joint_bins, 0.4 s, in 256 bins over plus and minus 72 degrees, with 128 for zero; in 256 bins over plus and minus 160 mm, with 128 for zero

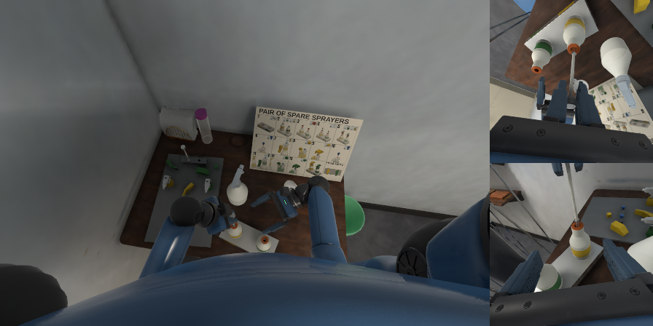R joints 12 -6 82 56 -108 64, 310 -83 169, -26 86 -44, 96 28 -1, 94. L joints -28 -22 129 18 -86 -45, 298 18 252, 14 -43 -89, 97 26 3, 18. Torso joints 843. Base. Camera 95 -6 990, 47 -5 -88, -10 -100 0

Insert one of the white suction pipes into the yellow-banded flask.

128 128 128 128 128 128 255 128 127 125 128 131 127 31 128 128 128 128
